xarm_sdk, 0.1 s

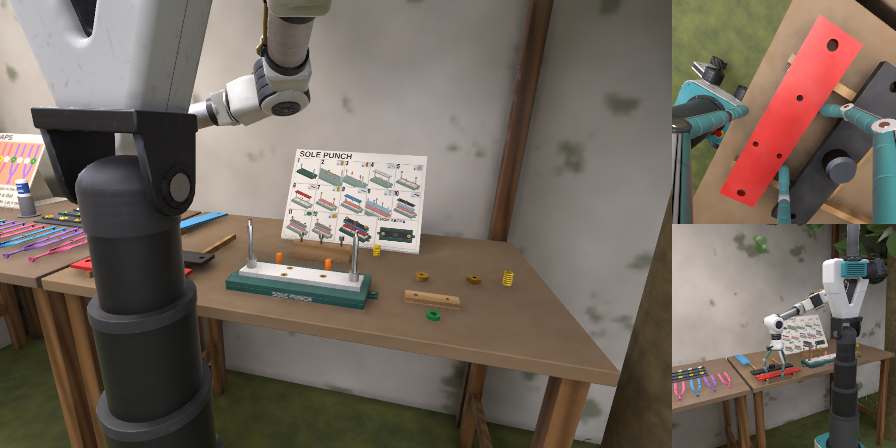R 255 284 25, 0 0 -100, 100 4 0, 106, tips 0 -60 200, 52 30 200, -51 30 200. Base. Camera -311 -327 351, 93 23 -29, 25 -97 4
arm.set_servo_cartesian([254.8, 283.9, 24.6, 179.8, 0.1, 92.1])
arm.set_gripper_position(517)
arm.move_thumb(0.0, -59.5, 199.7)
arm.move_index(51.8, 30.1, 199.8)
arm.move_middle(-51.4, 29.8, 199.7)
base.move(0.0, 0.0, 0.0)

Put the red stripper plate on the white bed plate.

arm.set_servo_cartesian([255.0, 283.8, 24.3, 179.8, 0.1, 92.1])
arm.set_gripper_position(493)
arm.move_thumb(0.0, -56.0, 199.7)
arm.move_index(48.8, 28.6, 199.8)
arm.move_middle(-48.4, 28.3, 199.7)
base.move(0.0, -0.1, 0.0)
